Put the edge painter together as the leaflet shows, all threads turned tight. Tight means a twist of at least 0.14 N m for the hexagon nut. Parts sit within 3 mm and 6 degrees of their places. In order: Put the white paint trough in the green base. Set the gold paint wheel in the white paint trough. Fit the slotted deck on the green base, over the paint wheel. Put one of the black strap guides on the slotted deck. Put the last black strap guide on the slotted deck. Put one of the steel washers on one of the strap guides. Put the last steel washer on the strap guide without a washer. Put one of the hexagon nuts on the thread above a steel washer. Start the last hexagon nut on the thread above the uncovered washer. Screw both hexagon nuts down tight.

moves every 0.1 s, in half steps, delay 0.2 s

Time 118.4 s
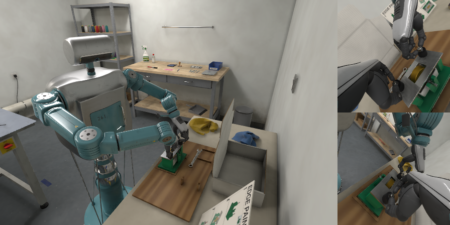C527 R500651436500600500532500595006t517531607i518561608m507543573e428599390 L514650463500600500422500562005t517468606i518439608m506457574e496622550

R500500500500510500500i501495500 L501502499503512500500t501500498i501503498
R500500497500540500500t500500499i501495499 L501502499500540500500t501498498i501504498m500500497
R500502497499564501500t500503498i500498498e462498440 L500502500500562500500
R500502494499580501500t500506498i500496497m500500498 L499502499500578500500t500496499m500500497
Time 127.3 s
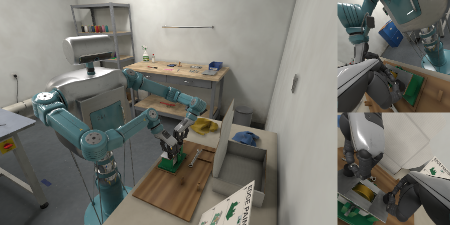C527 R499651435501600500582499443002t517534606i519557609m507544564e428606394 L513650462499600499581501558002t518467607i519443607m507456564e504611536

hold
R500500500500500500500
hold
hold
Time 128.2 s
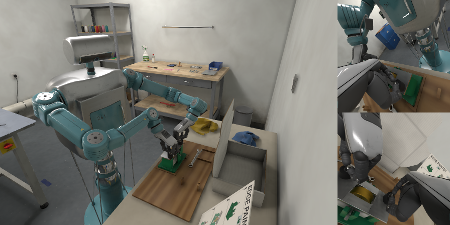C527 R499651435502600500580498440002t518534606i519557608m507545563e428606395 L513650462500600500583500555002t518467607i518443607m507456563e504611535

R501502501500496503500t500503498i500493496 L499502499500496500500t500494497i501504498
R503502503500488503500t500501500i500498499 L499502499500490500500t500498499i500501499
R503502503500468503500t500499500i500501500 L500502500500470500500t500501500i500499500
R503502503501446501500t500498500 L500502500501446499500t500502500i500498500
R503502500500418500500t500497500i500502500e468486446 L501504501501416499500t500503500i500497500
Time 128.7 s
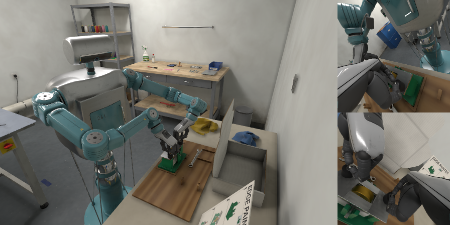C527 R499651435501600500584499446002t517533607i518557609m507545563e428606395 L513650462500600500580501560003t518467607i519443607m507456563e504611536

R503502500500398500500t500497500i500503500 L503502503500398500500
R500500500500398500500 L503500503499396501500
R503500500500404500500t500498500e483468469 L501498501499404501500i499498500m500500502
R503500500500408500500t501500500i500502500m500499503 L500500503500408500500t500499500m500501506e478520530
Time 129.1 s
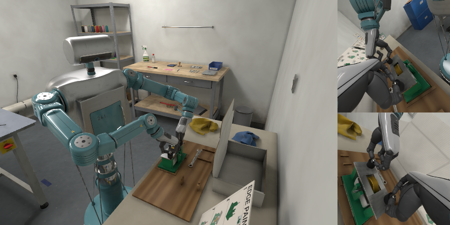C527 R499651436500600500600500505007t517530606i519560608m507545563e422603385 L513651463500600501530499595007t518470607i519440607m507456563e501613549

R503498500503412500500t500502500m500500506 L500500503500412500500m500502507
R503498500503414500500i499501499m500498507 L501500501499414501500m500501507
R503500500500412500500m500500506 L501500501499410499500m500500505
R500502503500408500500m500500505 L500502503500406500500
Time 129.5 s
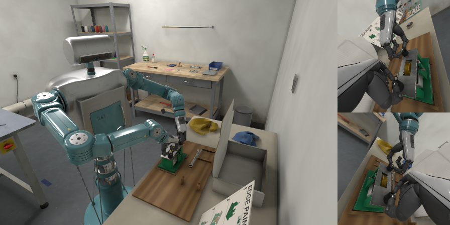C527 R500651436500600500576500565008t518530606i519562609m507544567e421598382 L513651463500600500465500594006t518469607i518438607m507457569e497616556

R500500506501410499500i501495500m500501504 L501500501500410500500t499495500i500504501m500499503
R500500506501420499500e551482572 L501500501500422500500
R500500503500444500500 L499500501501444499500i501505500
Ri500495500 L500500500501476499500t500502499i501506499
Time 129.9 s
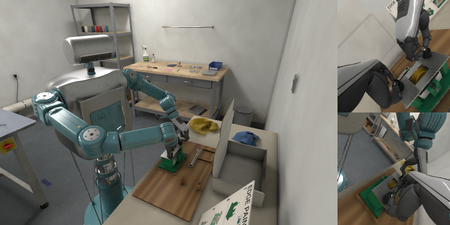C527 R500651436500600501521499598006t517531607i518560608m507544573e428600392 L513651464500600499415500553004t518467607i518440608m507457574e495623549

R500500500497510500500i500495500 L501502499501510499500t501500498i501503498m500500499
R500500497497538500500i500495500 L501502499501540501500t501496497i501504497m500500497
R499502496499562499500t500503499i500499499 L499500499501562501500t501492496i501505496
R500502494500580500500t501506497i501496496m500500497 L499500499500578500500t501493497m500500497
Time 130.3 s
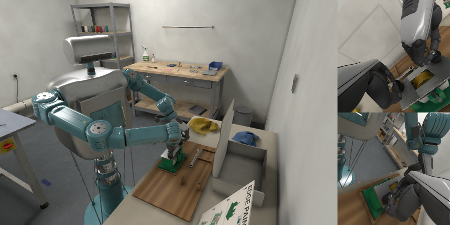C527 R500651437500600501512499599004t518531607i519555609m507544574e433598398 L514651463500600500411501545003t518467606i519443608m507456574e494626544

R499502496500590500500t501508496i501494495e454486436 L500500497500588500500t501493497i501507497m500500497
R499502499501588499500m500500497 L500500497500588500500m500500497
R497502500503584500500t500506497m500500497e476494470 L500500497499584501500m500500497
R499502501503584500500m500500497e482528489 L500500497499584501500m500500497
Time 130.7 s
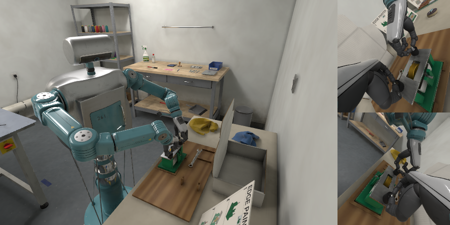C527 R500651435500600499564501577002t518533606i518557608m507544572e424598385 L513651463500600501450499587002t518466606i519443608m507456570e496619554

R499502501500588500500m500500497 L500502497500590500500
R499502501500594500500 L500502497499594499500m500500497
R499502501500602500500t501505497m500500497 L497502497500602500500
R497502503500610500500 L497502497500610500500m500500497
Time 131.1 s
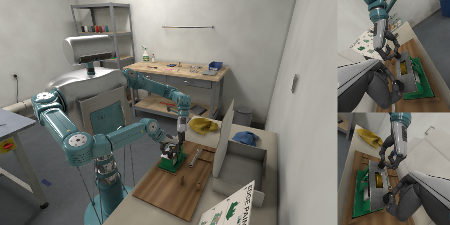C527 R499651435500600500597500524002t517534606i518557608m507544568e420600381 L513651463500600500511500599002t518467607i519443608m507456567e499614555

R498500504500600500500 L497500497500600500500
R498500504500580500500i502492495m500500497 L496500498500580500500
R500500503499550501500 L496500498501550499500m500499499
R501500504499522501500 L499500499503522500500
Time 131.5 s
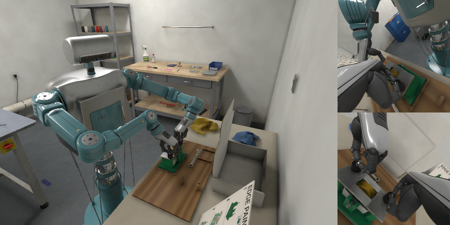C527 R499651435501600500589500454002t517534606i518557608m507544566e426604390 L513651462500600499574501567002t519467607i519443608m507456564e503613541

hold
hold
R501502504499496501500t501504498m500501499 L499502499501496499500
R503502503499488501500t500502499i500496498 L499502499501490499500t499497499i500503499
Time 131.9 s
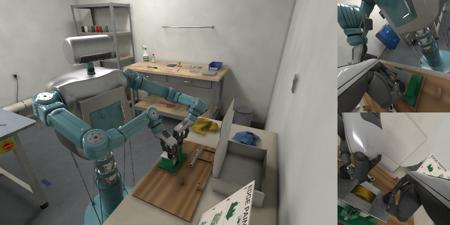C527 R499651435501600500580499440002t517534606i519557609m507544563e428606395 L513650462499600500583501555003t519467607i519443608m507455563e504612535

R503502503501468501500t500499500i500501500m500500501 L500504500500470500500t500501500i500499500
R503502503501444501500m500499501 L500504500500446500500
R503504500499418501500t500498500i500502500e469482447 L501504501503416500500t500502500i500498500
R503502500499398501500t500497501i500503500 L501502504503396500500t501503500i500497500
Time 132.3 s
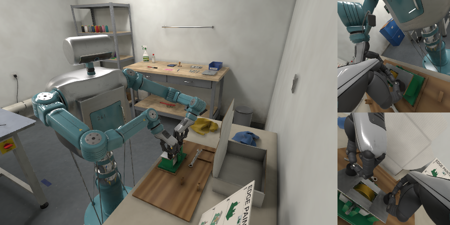C527 R499651435501600500589499454003t516533606i519558609m507545563e427606393 L513651462500600499574501567003t519467607i519443608m507455563e504612537

R501500499500394500500t500496501i500504500 L500502506500394500500t500505502i499496500
R501502499501398501500t500495501e486452467 L500502503500398500500t500504500i499496500
R503500500501406501500t500498499i499504499m500500502e504442483 L501500501499406501500t500501500i500497500m500500501e480518531
R504498499501416499500t500501499i499503500m500500503 L501498501497414500500t499498499i500498500m500501505
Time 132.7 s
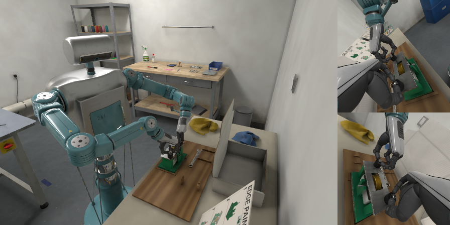C527 R499651436500600500597500524008t517529607i519561608m507544564e421602383 L514651463500600501511499599009t519471608i518439608m507455563e500613553

R504498499501420499500m500499505 L500500503500418500500m500500506
R503500500500418500500t501502500m500500506 L499500501500416500500t499498499m500500506
R501500501500412500500i500499500m500500506 L500500500500412500500m500500506
R498500504500412500500m499500505 L501500501500412500500m500501505
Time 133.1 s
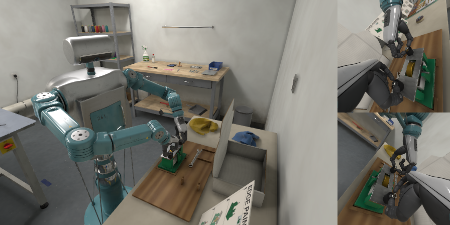C527 R500651436500600500565500576010t517529606i518564608m507543568e422596382 L513651463500600500450500587009t518471607i518437608m507456568e496617556

R498500504501422499500 L500500503500422500500
R500500503500442500500 L499500501500442500500
R501500501500470500500m500500501 L500500500501470499500m499500501
R501500499499490499500
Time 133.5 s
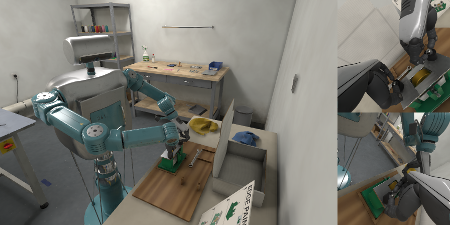C527 R500651436500600501512499599008t518530607i518564608m506543573e431598395 L513651464500600499410500544008t518470606i518437608m507457573e494625546

L500500500
hold
R500500500
hold
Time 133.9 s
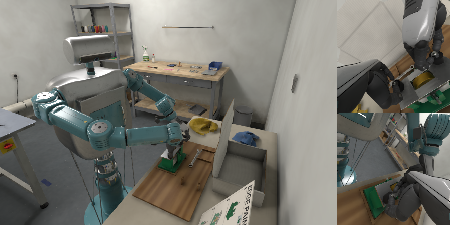C527 R500651436500600501503499600008t518530607i518564608m506543574e434598400 L513651464500600500407500537008t518470606i518437608m506457574e494627542

hold
R499500501499492501500t500501500 L501502501500496500500
R497500503499486501500t500503500i500497500 L505502503500492500500t500497500i500503500
Rt500505500i500495500 Lt499495500i500505500
Rt500500499i500495500 Li500505500
Ri501494500 Lt500501500i501505500
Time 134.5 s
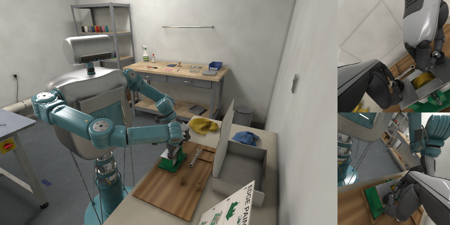C527 R499651437500600500498500600007t518531607i518563608m506543574e435597402 L514651464500600500406500534008t518469606i518437608m506457574e494627542

R500500503500502500500i501494500 L501500499500502500500i501505500
R500500500500504500500i501494500 L503500500500504500500i501505500
Ri501495499 Li500501499
R499500499500502500500t500508497i501493495m500500499 L500500500500502500500t501491496i501506495m500500499
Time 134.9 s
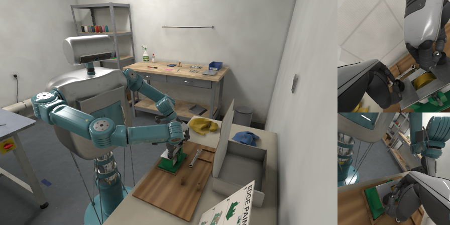C527 R499651437500600500498500600004t518530606i519556608m506543574e435597402 L514651464500600500406500534004t518469607i519443608m506457574e494627542

R500500500500504500500t502516493i503487490m500500497e499494493 L500502500500504500500t501483492i502513491m501500497
R501500499500510500500t502521489i504482485 L500500500500510500500t502479488i504518488
R501502501500518500500m500500497 L501502499500518500500m500500497
R501502501500528500500t502521487i505478483m500500497 L500502497499526501500t502479487i503520486m500500497
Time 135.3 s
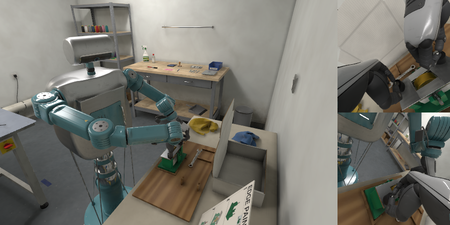C527 R499651437500600500500500600002t517532606i518556609m506543573e434597400 L514651464500600500407500536002t518468606i519444608m506457573e494627543

R501502501500534500500t503521487m500500497 L500502497499532501500m500500497
R501502501500538500500m500500497 L500502497500536500500m500500497
R501502501500538500500 L500502497500538500500
R501502501500538500500m500500497 L500502497500538500500t502479486i504520485m500500497
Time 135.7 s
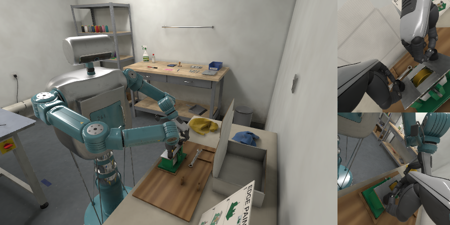C527 R499651436500600500518501598001t517533607i519556610m506543569e430597394 L514651464500600499415500552002t518467607i519444608m506457569e494625547

R501502501501538499500e481490469 L500502497500536500500
R500504500501538499500m500500497 L500502497500536500500m500500497
R500504500501538501500 L500502497500538500500
R500504500501538501500 L500502497500538500500
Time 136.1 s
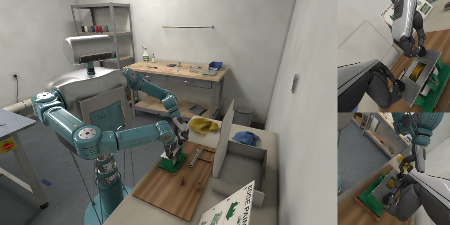C527 R499651436500600499545501589001t517533607i519556610m506543566e426597387 L514651464500600500432500573002t518467607i519444609m506457566e495621553

R500502500500538500500m500501499 L500502497500536500500m500499499
R500502500500538500500 L500502497500536500500
R500502500500538500500 L499502496500536500500
R500504500500538500500 L499502496500538500500
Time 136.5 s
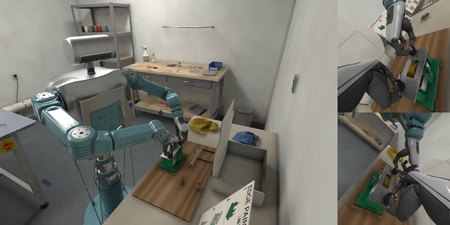C527 R499651436500600500568500574001t517533607i519556610m506544564e423594382 L514651463500600500454500589002t519467607i519444609m506456564e496618556

R500504500500538500500 L497502497500536500500
R500502500500532500500 L499502499500530500500
R500502500500526500500 L499502499500524500500
R500502500500522500500 L499502499500522500500
